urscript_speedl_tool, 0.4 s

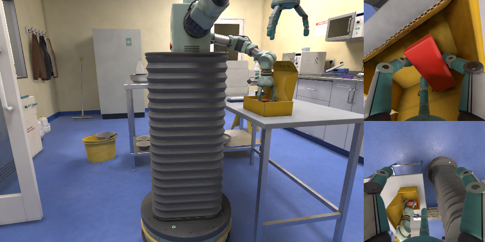R 375 -107 872, 0 100 0, -90 0 43, 138, tips 0 -77 146, 66 39 147, -67 39 147. L 476 215 1271, 0 100 0, -18 0 98, 59, tips 0 49 147, 27 -17 145, -27 -17 145. Base. Camera 1071, 0 25 97, 100 1 0

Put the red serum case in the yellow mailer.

speedl(in_tool([0.000, 0.000, 0.000, 0.00, 0.00, 0.00]), a=5) # right
rq_move(7) # right
set_thumb([0.000, 0.000, 0.000]) # right
set_index([0.000, 0.000, 0.000]) # right
set_middle([0.000, 0.000, 0.000]) # right
speedl(in_tool([0.001, 0.002, 0.041, 0.00, 0.00, 0.00]), a=5) # left
rq_move(176) # left
set_thumb([0.000, 0.000, 0.000]) # left
set_index([0.000, 0.000, 0.000]) # left
set_middle([0.000, 0.000, 0.000]) # left
set_base([0.000, 0.000, 0.000])
